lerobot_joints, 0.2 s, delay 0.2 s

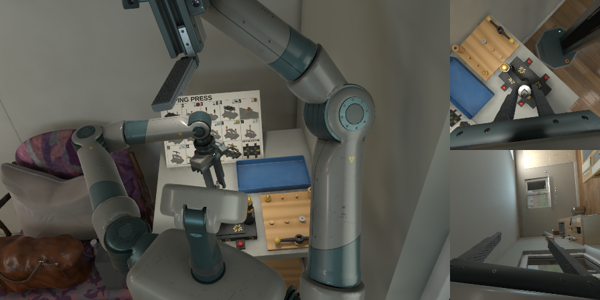R joints 143 -9 -47 63 51 86 53, -2 -5 1903, -93 -35 9, 1 -25 -97, 128. L joints 90 60 -86 120 -81 86 144, 504 278 1065, -4 -17 -98, -99 11 2, 39. Torso joints 783. Base. Camera -316 -307 2119, 63 41 -66, 49 -87 -7
{"right_j1.pos": 143.5, "right_j2.pos": -8.5, "right_j3.pos": -47.1, "right_j4.pos": 63.5, "right_j5.pos": 50.8, "right_j6.pos": 86.3, "right_j7.pos": 53.0, "right_grip.pos": 100, "left_j1.pos": 90.0, "left_j2.pos": 59.9, "left_j3.pos": -86.0, "left_j4.pos": 119.8, "left_j5.pos": -81.5, "left_j6.pos": 86.0, "left_j7.pos": 143.9, "left_grip.pos": 31, "t1.pos": 783.2, "forward.pos": 0.0, "left.pos": 0.0, "turn_left.pos": 0.0}

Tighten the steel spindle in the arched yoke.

{"right_j1.pos": 143.4, "right_j2.pos": -8.6, "right_j3.pos": -47.1, "right_j4.pos": 63.8, "right_j5.pos": 50.7, "right_j6.pos": 86.2, "right_j7.pos": 52.8, "right_grip.pos": 100, "left_j1.pos": 93.3, "left_j2.pos": 55.6, "left_j3.pos": -89.5, "left_j4.pos": 122.8, "left_j5.pos": -87.1, "left_j6.pos": 91.6, "left_j7.pos": 162.1, "left_grip.pos": 31, "t1.pos": 784.9, "forward.pos": 0.2, "left.pos": -0.1, "turn_left.pos": 0.0}
